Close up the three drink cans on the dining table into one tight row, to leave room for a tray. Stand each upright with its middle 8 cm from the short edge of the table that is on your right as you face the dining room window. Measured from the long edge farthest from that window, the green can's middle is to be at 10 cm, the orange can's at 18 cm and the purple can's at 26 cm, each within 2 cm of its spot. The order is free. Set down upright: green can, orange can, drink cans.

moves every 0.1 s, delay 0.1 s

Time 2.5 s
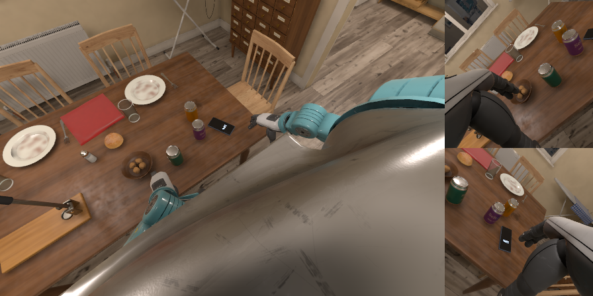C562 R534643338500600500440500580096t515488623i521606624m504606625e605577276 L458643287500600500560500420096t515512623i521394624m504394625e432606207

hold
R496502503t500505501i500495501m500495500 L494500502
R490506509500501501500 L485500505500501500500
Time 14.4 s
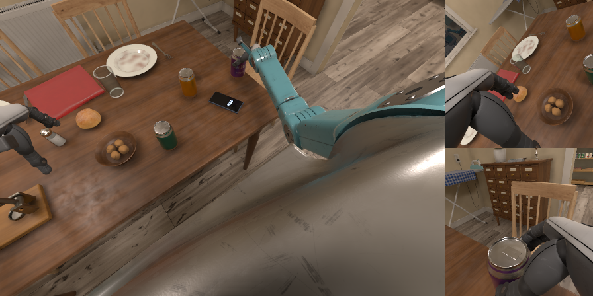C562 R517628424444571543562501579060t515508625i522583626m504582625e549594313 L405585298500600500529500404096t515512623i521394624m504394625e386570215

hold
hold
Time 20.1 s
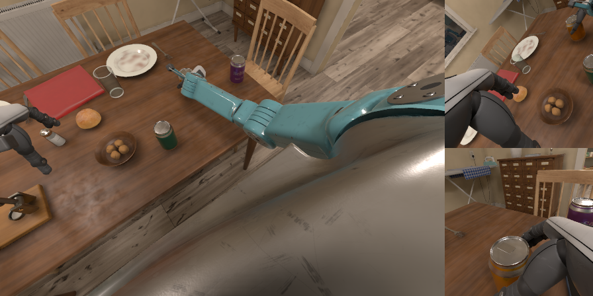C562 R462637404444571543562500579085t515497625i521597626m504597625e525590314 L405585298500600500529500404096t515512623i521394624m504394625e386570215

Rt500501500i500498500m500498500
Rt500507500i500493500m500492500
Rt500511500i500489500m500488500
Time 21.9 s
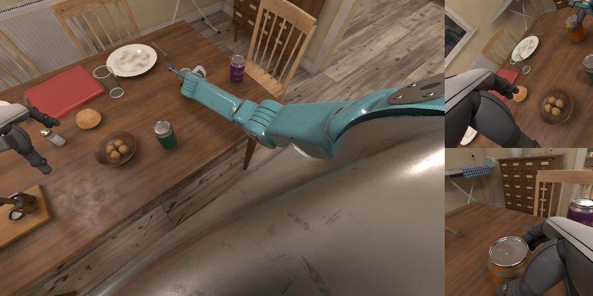C562 R463636404444571543562501579059t515510625i521584625m503583625e525590314 L405585298500600500529500404096t515512623i521394624m504394625e386570215

R500465501
R500454500
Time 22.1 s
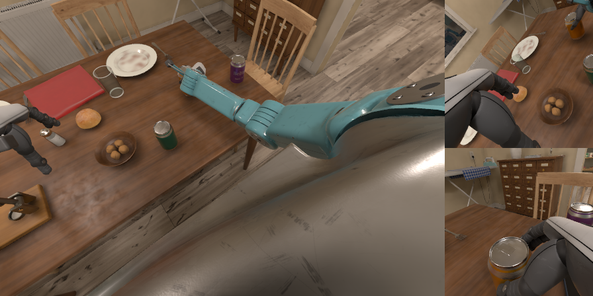C562 R463631404444571543562500579059t514510625i521584625m503583625e526591313 L405585298500600500529500404096t515512623i521394624m504394625e386570215

R501447500
R505446500e509495510
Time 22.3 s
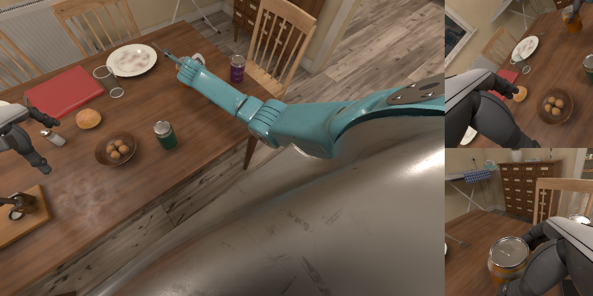C562 R463621404444571543562500579059t514510625i521584625m503583625e528591314 L405585298500600500529500404096t515512623i521394624m504394625e386570215

R516450501e516495511
R528457502e523498509
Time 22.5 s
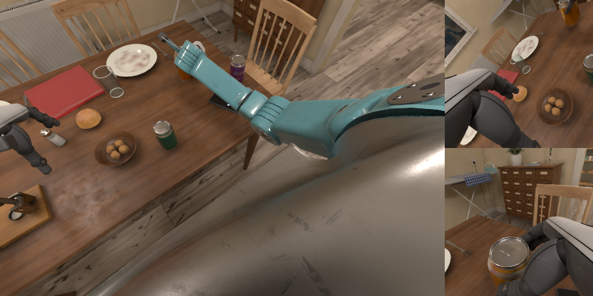C562 R464610404444571543562500579059t514510625i521584625m503583625e530590316 L405585298500600500529500404096t515512623i521394624m504394625e386570215

R541471503e532502505
R549484503e540504501
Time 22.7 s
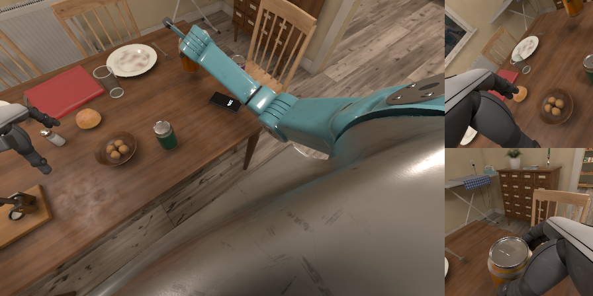C562 R471602404444571543562500579059t514510625i521584625m503583625e534589318 L405585298500600500529500404096t515512623i521394624m504394625e386570215

R554493504e544503497
R555497504e545502495
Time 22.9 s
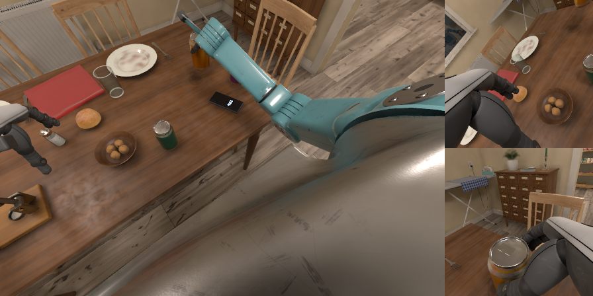C562 R482600405444571543562500579059t514510625i521584625m503583625e543590318 L405585298500600500529500404096t515512623i521394624m504394625e386570215

R555499504e545500494
R554500503e544498492
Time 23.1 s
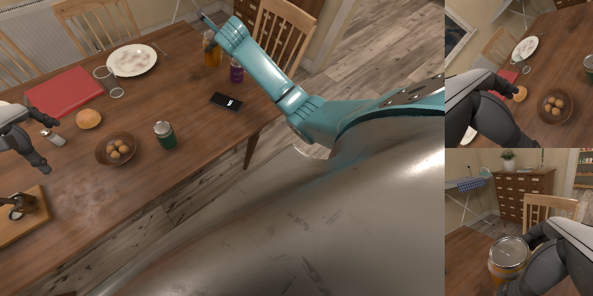C562 R494599406444571543562501579059t514510625i521584625m503583625e552591317 L405585298500600500529500404096t515512623i521394624m504394625e386570215

R554499503e543495491
R554502503t504537492e542493489
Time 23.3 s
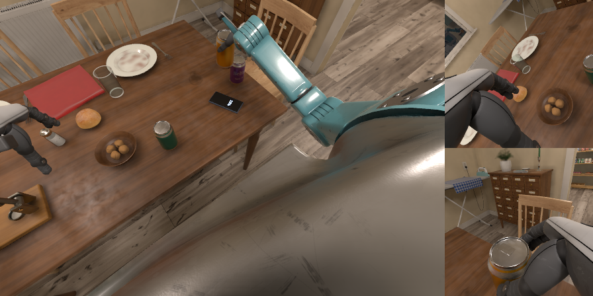C562 R505600406444571543561501579059t514510625i521584625m503583625e561590315 L405585298500600500529500404096t515512623i521394624m504394625e386570215

R551511503e538494486
R546521503e531496483
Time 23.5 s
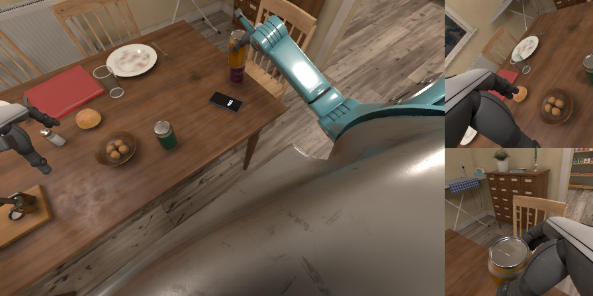C562 R516600407444571543561500579059t514510625i521584625m503583625e570589313 L405585298500600500529500404096t515512623i521394624m504394625e386570215

R534535502e518502483
R521544501e506508485
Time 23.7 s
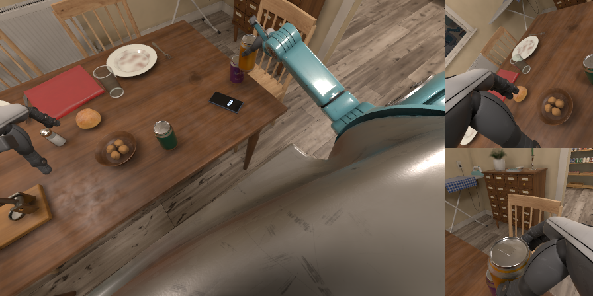C562 R525606408444571543561501579059t514510625i521584625m503583625e577588309 L405585298500600500529500404096t515512623i521394624m504394625e386570215

R509546500e496511488
R503540500e491510491
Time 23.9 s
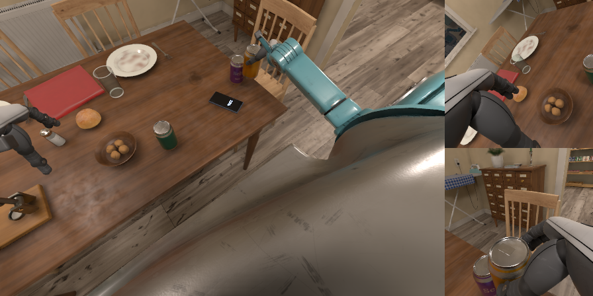C562 R529616408444571543561501579059t514510625i521584625m503583625e579589306 L405585298500600500529500404096t515512623i521394624m504394625e386570215

R500530499e491508494
R500521499e493506496
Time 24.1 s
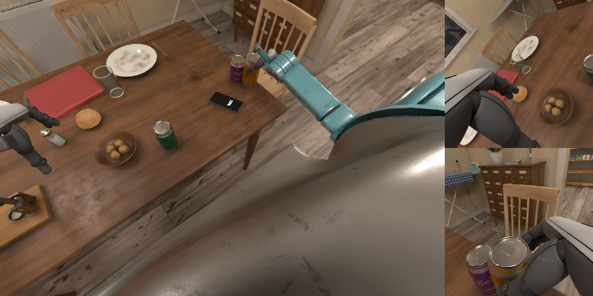C562 R529624408444571543561501579059t514510625i521584625m503583625e577592304 L405585298500600500529500404096t515512623i521394624m504394625e386570215

R500511500e496503499
Re499501500
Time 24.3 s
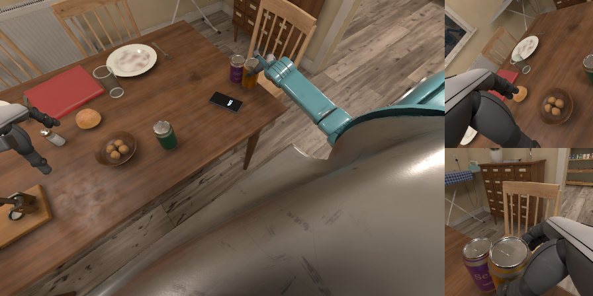C562 R529628408444571543561500579059t514510625i521584625m503583625e576593303 L405585298500600500529500404096t515512623i521394624m504394625e386570215

hold
hold
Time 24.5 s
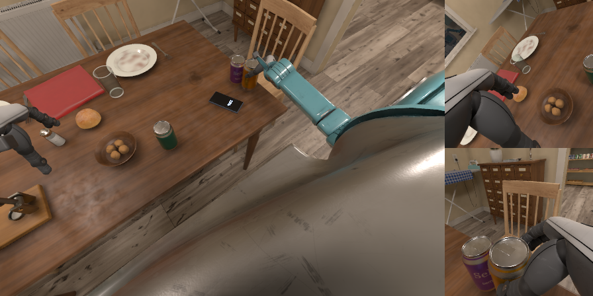C562 R529629408444571543562500579059t514510625i521584625m503583625e575593303 L405585298500600500529500404096t515512623i521394624m504394625e386570215

hold
hold
R500506499
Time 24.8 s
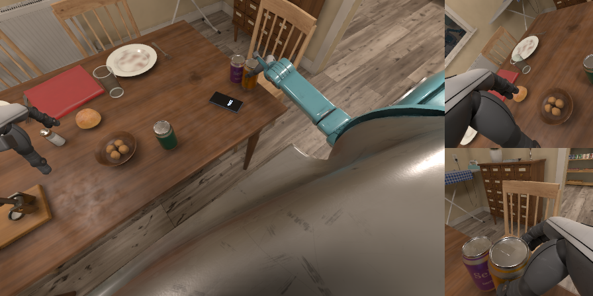C562 R529629408444571543562500579059t514510625i521584625m503583625e575593303 L405585298500600500529500404096t515512623i521394624m504394625e386570215

R500513499
R500515499
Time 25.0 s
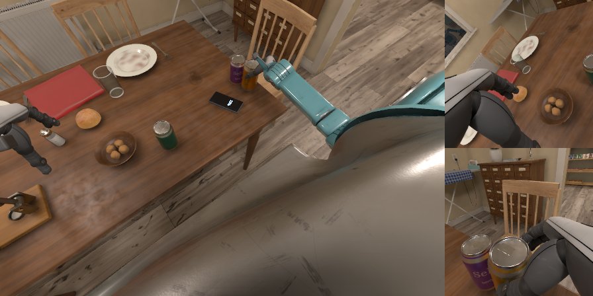C562 R529631408444571543562501579059t514510625i521584625m503583625e575593303 L405585298500600500529500404096t515512623i521394624m504394625e386570215

R500513500
R500510499
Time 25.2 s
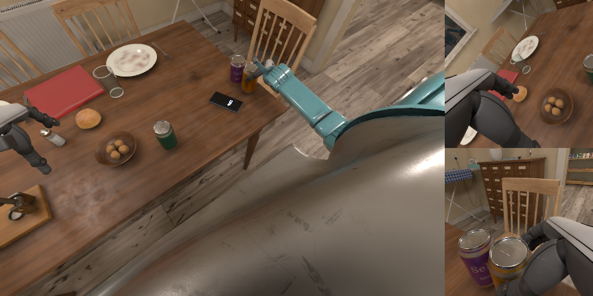C562 R529634408444571543562500579059t514510625i521584625m503583625e574594302 L405585298500600500529500404096t515512623i521394624m504394625e386570215

R500506499t505537492
R501503500
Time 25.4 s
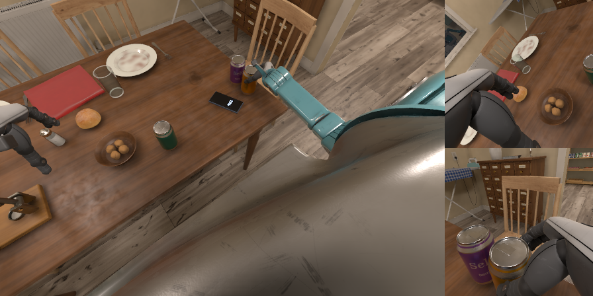C562 R529636408444571543562500579059t515510625i521584625m503583625e573595302 L405585298500600500529500404096t515512623i521394624m504394625e386570215

hold
hold
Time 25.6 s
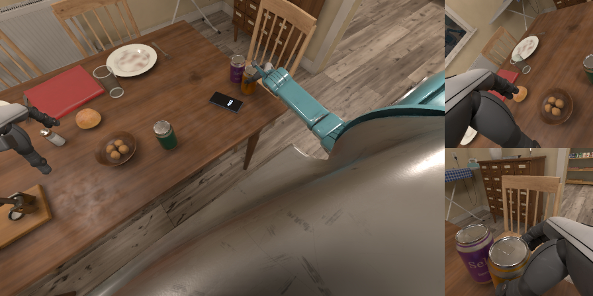C562 R529636408444571543562500579059t516510625i521584625m503582625e572595302 L405585298500600500529500404096t515512623i521394624m504394625e386570215

hold
Rt501519498i499487499m501493499
R500499500t499500500i500499500m500499500
Rt500499500i500501500m500501500
Rt500499500i500502500m500502500
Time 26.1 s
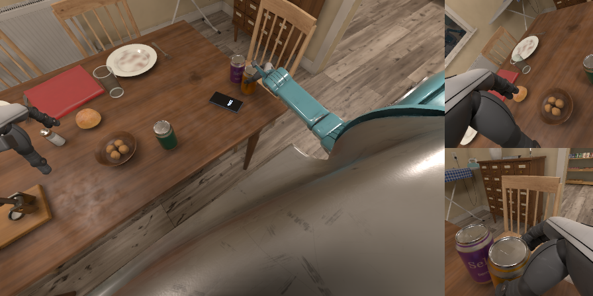C562 R529636408444571543562500579060t516508625i521584625m504583625e572595302 L405585298500600500529500404096t515512623i521394624m504394625e386570215

R500499499t501499500i500502500m500502500
Rt501499500i500503500m500503500
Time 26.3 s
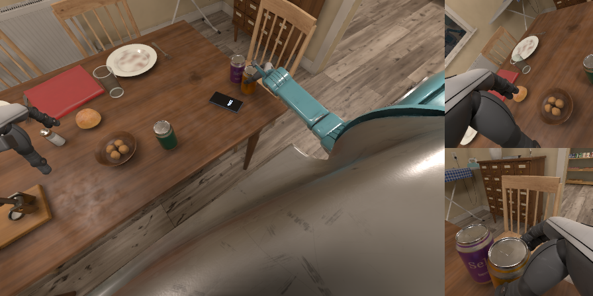C562 R529636408444571543562500579063t516506625i521585625m504584625e572595302 L405585298500600500529500404096t515512623i521394624m504394625e386570215

Rt500493499i500508500m500508500
R500500500t499489499i500512500m500513500
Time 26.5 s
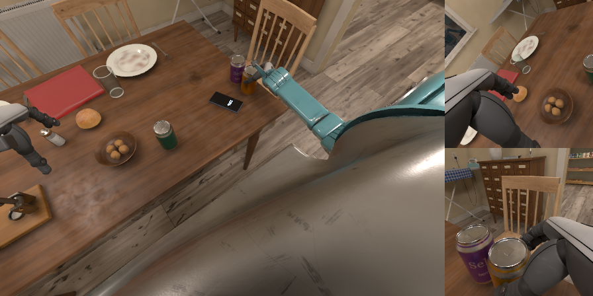C562 R529636408444571543562500579065t516506625i521587625m504585625e572595302 L405585298500600500529500404096t515512623i521394624m504394625e386570215

Rt499489500i500512500m500512500
R500499500i500505500
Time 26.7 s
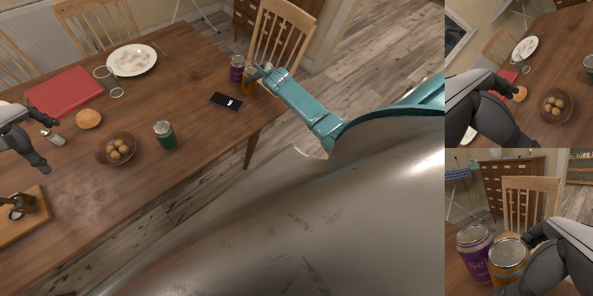C562 R529636408444571543562500579078t516501624i521594626m504592625e572595302 L405585298500600500529500404096t515512623i521394624m504394625e386570215

R503491498t500498500
R506480496i500499500
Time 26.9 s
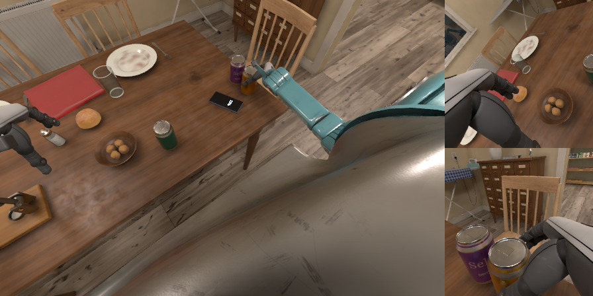C562 R529636408444571543562500579091t515494624i521600625m503599625e572595302 L405585298500600500529500404096t515512623i521394624m504394625e386570215

R509467492e522489498
R509458488m501500500e527486497
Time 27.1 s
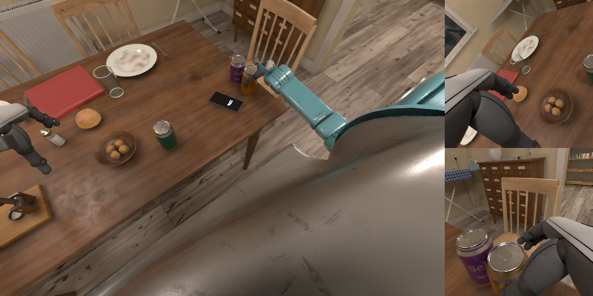C562 R531632407444571543562500579090t515494624i521599626m503599625e575594301 L405585298500600500529500404096t515512623i521394624m504394625e386570215

R497459480500498500500
R482468470500497500500
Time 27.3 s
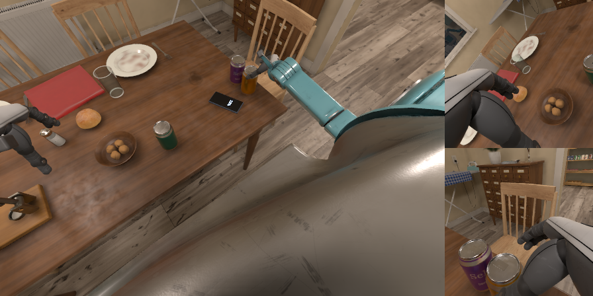C562 R532623405444571544562500579090t515494624i521599625m504599625e581591301 L405585298500600500529500404096t515512623i521394624m504394625e386570215

R469480465500496500500
R461492463500496500500e492511488
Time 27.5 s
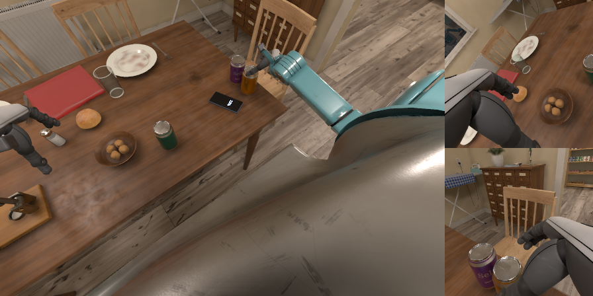C562 R529616399444571543560500580090t515494624i521599625m504599625e583591299 L405585298500600500529500404096t515512623i521394624m504394625e386570215

R457498463500496500500e487513489
R457500464500495500500
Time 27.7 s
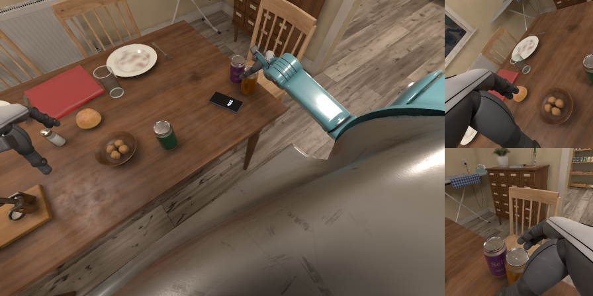C562 R521614391442571541558500582090t515494624i521599625m504599625e581593296 L405585298500600500529500404096t515512623i521394624m504394625e386570215

R457500464500495501500
R457500464500495500500e478513489
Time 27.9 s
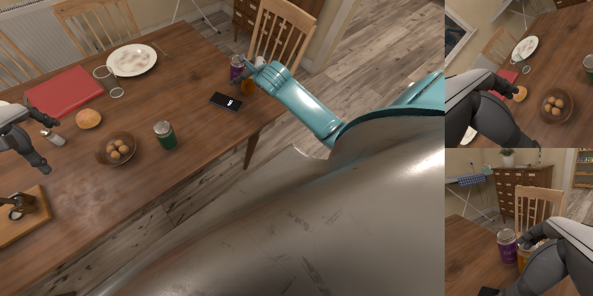C562 R512614383441571539555500583090t515494624i521599625m504599625e578596293 L405585298500600500529500404096t515512623i521394624m504394625e386570215

R457500464500496500500e477512490
R457500464500496500500e475512490
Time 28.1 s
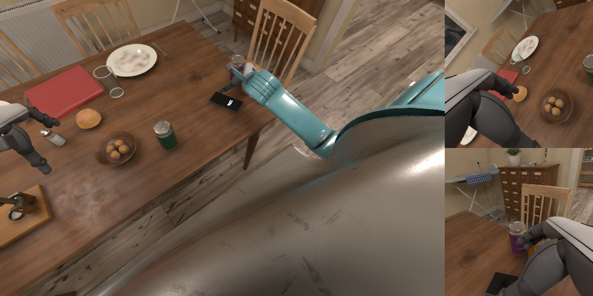C562 R503614375440571537553500585090t515494624i521599625m504599625e573599291 L405585298500600500529500404096t515512623i521394624m504394625e386570215

R457500464499495500500e474512488
R457500464499495500500e473510488
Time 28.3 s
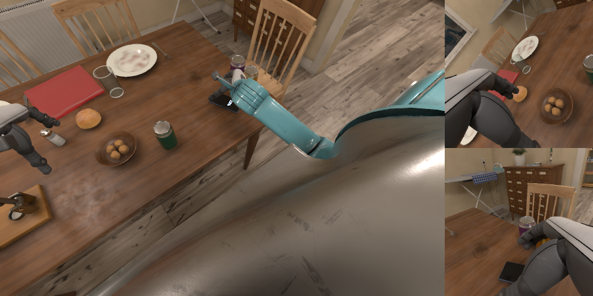C562 R494614368439571536550499586090t515494624i521599625m504599625e568602288 L405585298500600500529500404096t515512623i521394624m504394625e386570215

R457500464500495501500e472509487
R457500464500496501500e471508486
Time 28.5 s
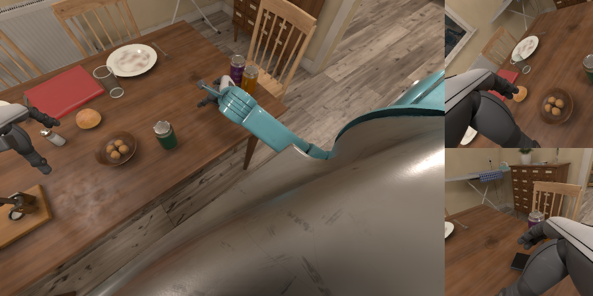C562 R484614360438571533547500588090t515494624i521599625m504599625e562604286 L405585298500600500529500404096t515512623i521394624m504394625e386570215

R457500464500496500500e473505493
R458501464500496500500e477502502
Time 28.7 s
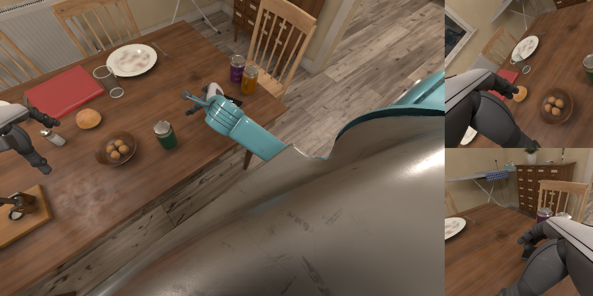C562 R475614352437571532545500589090t515494624i521599625m504599625e556606283 L405585298500600500529500404096t515512623i521394624m504394625e386570215

R462505468500496500500e482500508
R468509473e485498511
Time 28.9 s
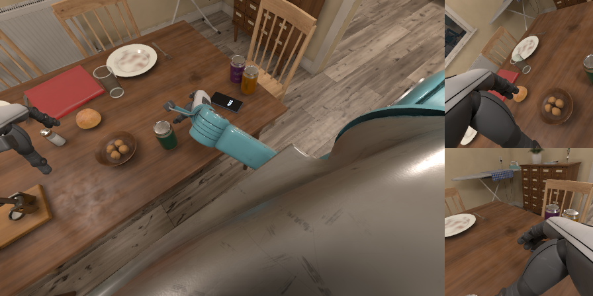C562 R466614344436571530542500591090t515494624i521599625m504599625e551607283 L405585298500600500529500404096t515512623i521394624m504394625e386570215

R478511481499498500500e491497512
R487512488e496499506
